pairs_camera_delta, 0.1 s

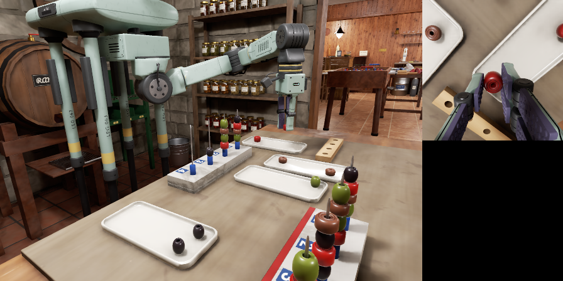R 230 -51 793, 3 96 29, -16 -28 95, 21. Base. Camera 291, -3 -96 -29

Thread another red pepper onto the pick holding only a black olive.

position x=-37 y=-22 z=-33 rotation rx=+0.1 ry=+0.0 rz=+0.1 grip=-2 | base forward=+0 left=+0 turn_left=+0.0
